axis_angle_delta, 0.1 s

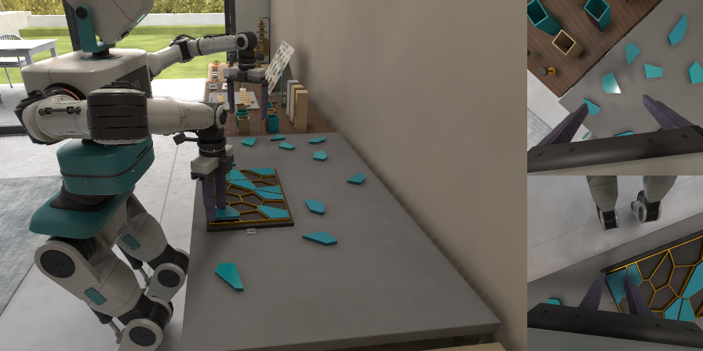R 375 -138 46, -1 0 -100, 32 95 0, 43. L 390 420 141, 0 0 -100, 93 -37 0, 128. Base. Camera 573 -956 568, -8 89 -45, 100 9 0

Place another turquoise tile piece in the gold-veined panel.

right position: 0.0 0.0 -0.6; rotation: -0.15 -0.79 -0.59 0.9; gripper: 3.4
base: 0.0 0.0 0.0
